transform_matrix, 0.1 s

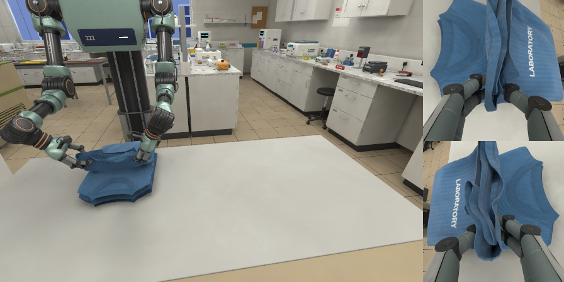R 428 -101 946, -28 58 -76, 94 0 -34, 2, tips 0 -15 147, 12 3 147, -12 5 147. L 428 101 947, -30 -52 -80, -94 1 34, 3, tips 0 14 147, 12 -6 147, -12 -7 147. Base. Camera 1181 303 1412, -87 12 -48, 14 99 -1
right matrix: 0.195 0.941 -0.277 0.428 0.812 0.004 0.584 -0.101 0.551 -0.338 -0.763 0.946; gripper: 0.002; thumb: 0.000 -0.015 0.147; index: 0.012 0.003 0.147; middle: -0.012 0.005 0.147
left matrix: 0.165 -0.941 -0.297 0.428 -0.857 0.012 -0.515 0.101 0.489 0.339 -0.804 0.947; gripper: 0.003; thumb: 0.000 0.014 0.147; index: 0.012 -0.006 0.147; middle: -0.012 -0.007 0.147
base: 0.000 0.000 0.000

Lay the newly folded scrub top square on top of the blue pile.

right matrix: 0.209 0.931 -0.298 0.441 0.812 0.004 0.583 -0.100 0.544 -0.364 -0.756 0.931; gripper: 0.000; thumb: 0.000 0.008 0.136; index: 0.012 -0.013 0.139; middle: -0.012 -0.009 0.140
left matrix: 0.178 -0.931 -0.318 0.441 -0.856 0.013 -0.517 0.101 0.485 0.365 -0.795 0.932; gripper: 0.000; thumb: 0.000 -0.007 0.137; index: 0.012 0.008 0.140; middle: -0.012 0.008 0.140
